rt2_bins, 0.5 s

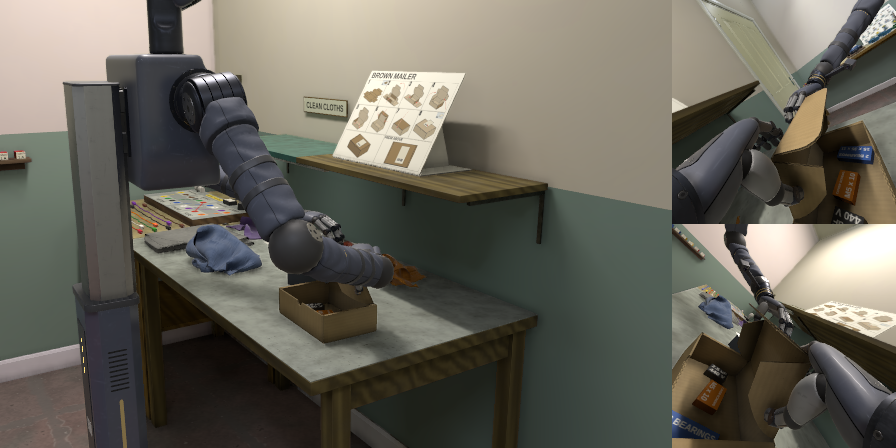R 448 -128 139, 31 60 -74, 22 71 67, 68, tips 16 5 124, 21 89 125, 4 87 125, -12 83 122, -28 84 109. L 438 20 166, 17 -51 -84, -36 76 -54, 72, tips 15 -3 124, 21 -90 125, 4 -91 125, -13 -91 121, -28 -93 108. Base. Camera -382 -1458 651, 49 84 -24, 86 -50 0

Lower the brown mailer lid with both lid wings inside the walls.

0 119 128 122 129 93 128 79 128 128 128 128 128 128 128 128 128 128 128 128 128 128 128 120 127 120 134 120 136 103 128 128 128 128 128 128 128 128 128 128 128 128 128 128 128 128 128 128
